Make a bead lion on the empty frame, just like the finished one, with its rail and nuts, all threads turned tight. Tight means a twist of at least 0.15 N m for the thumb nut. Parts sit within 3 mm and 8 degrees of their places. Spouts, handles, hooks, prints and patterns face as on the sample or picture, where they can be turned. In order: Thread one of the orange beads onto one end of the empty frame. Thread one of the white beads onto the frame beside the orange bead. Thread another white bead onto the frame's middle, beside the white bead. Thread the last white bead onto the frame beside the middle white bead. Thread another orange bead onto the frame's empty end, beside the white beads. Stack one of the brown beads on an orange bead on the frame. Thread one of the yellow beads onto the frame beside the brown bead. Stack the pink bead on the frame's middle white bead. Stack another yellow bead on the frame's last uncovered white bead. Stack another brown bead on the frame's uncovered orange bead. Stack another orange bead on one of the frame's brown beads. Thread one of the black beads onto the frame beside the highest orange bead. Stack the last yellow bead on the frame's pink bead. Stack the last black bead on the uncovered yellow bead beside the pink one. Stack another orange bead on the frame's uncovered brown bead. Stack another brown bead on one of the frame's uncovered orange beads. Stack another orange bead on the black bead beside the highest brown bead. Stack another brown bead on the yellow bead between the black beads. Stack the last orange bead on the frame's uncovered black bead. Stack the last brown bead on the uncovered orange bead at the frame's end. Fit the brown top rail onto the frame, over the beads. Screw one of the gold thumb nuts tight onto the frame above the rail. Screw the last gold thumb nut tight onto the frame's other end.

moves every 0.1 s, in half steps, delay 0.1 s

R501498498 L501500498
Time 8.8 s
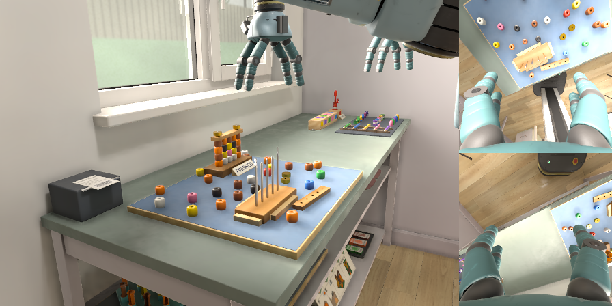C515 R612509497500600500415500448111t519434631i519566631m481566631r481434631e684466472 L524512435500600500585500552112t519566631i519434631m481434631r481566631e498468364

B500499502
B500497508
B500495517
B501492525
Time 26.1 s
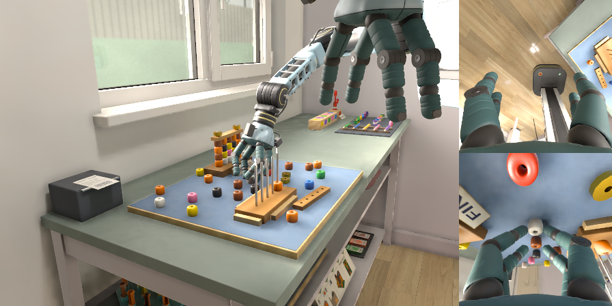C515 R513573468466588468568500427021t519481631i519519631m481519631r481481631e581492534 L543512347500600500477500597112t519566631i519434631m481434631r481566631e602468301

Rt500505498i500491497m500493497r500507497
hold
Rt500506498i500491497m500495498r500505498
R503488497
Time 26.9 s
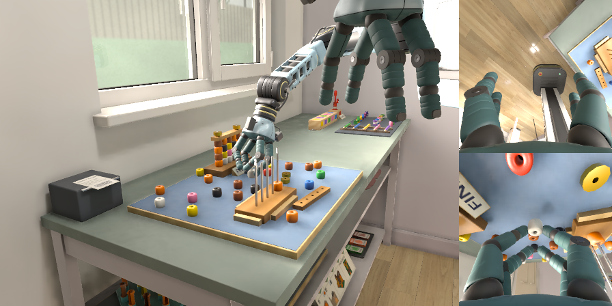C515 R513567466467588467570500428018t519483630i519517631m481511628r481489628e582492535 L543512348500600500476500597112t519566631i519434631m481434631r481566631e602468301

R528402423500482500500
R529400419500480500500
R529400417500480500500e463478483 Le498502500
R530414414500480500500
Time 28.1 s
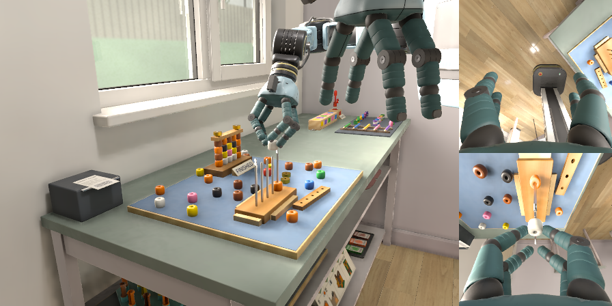C515 R524543435475588460585500447018t519483630i519517631m481511628r481489628e568486527 L543512347500600500477500597112t519566631i519434631m481434631r481566631e602469301

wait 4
R502500501
hold
hold
R500508500500498500500
R500518500
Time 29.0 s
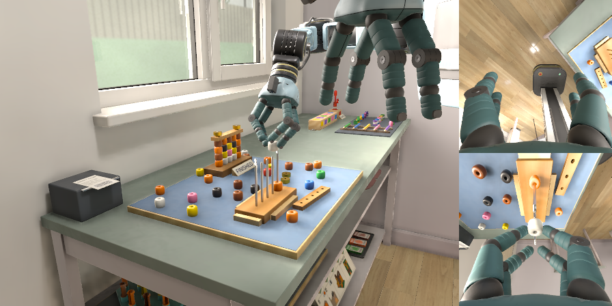C515 R524543435475588460585500447018t519483630i519517631m481511628r481489628e568487527 L543512347500600500476500597112t519566631i519434631m481434631r481566631e602469301

R500528500
R500530500502500500500
R500532498507500496500
R500538498516500490500
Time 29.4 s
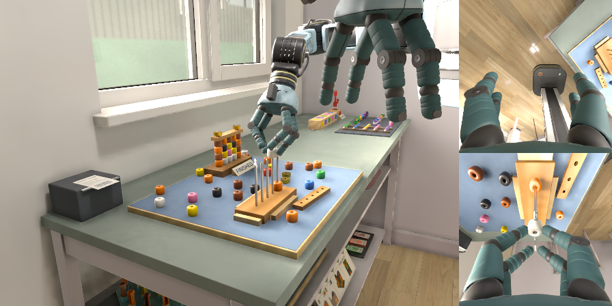C515 R524548435476589460585500448017t519483630i519517631m481511628r481489628e568488527 L543512347500600500476500597112t519566631i519434631m481434631r481566631e602469301

R499548494527500483500
R499556494534500479500e433496438
R498562492539500476500e428498425
R499560494539500476500e430498418
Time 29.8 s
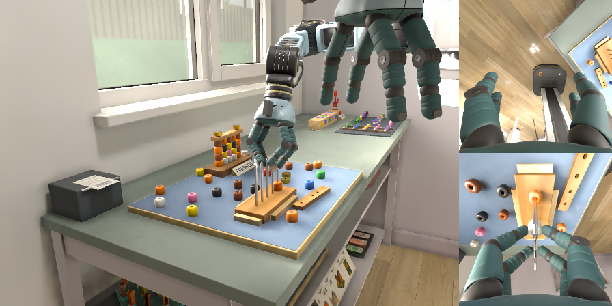C515 R524556435485596475585500448017t519483630i519517631m481511628r481489628e560488520 L543512347500600500477500597112t519566631i519434631m481434631r481566631e602469301

R499556494536500479500
R499548496531500482500t500504499i500494498
R501536496524500488500t500501500i500498500
R501526498515500492500t500499500i500501500m500501500r500499500
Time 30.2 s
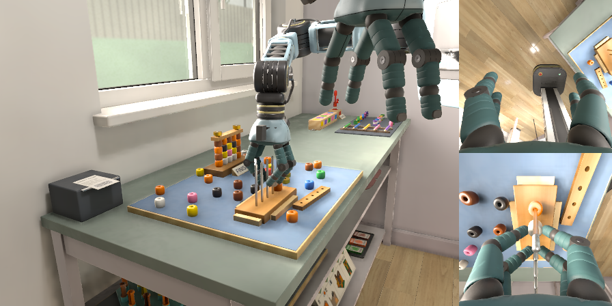C515 R523566434497600495585500448017t519483630i519517631m481511628r481489628e550488507 L543512347500600500477500597112t519566631i519434631m481434631r481566631e602469301

R502514500507500496500t500497500i500503500m500503500r500497500
Rt500495500i500505500m500506501r500494501
Rt500493500i500507500m500510502r500490502
Rt500495500m500510502r500490502
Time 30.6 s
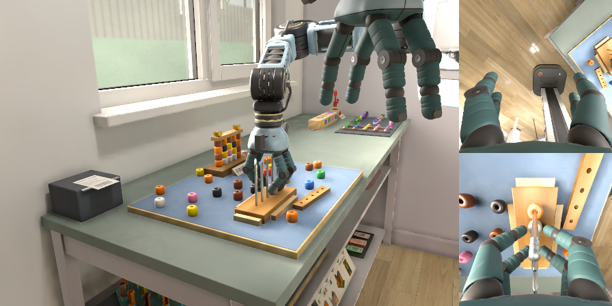C515 R523569434500600500585500448027t519478631i519522631m481516629r481484629e548490503 L543512347500600500477500597112t519566631i519434631m481434631r481566631e602469301

Rm500508502r500492502
Rm500506501r500494501
R502488500
R502466501
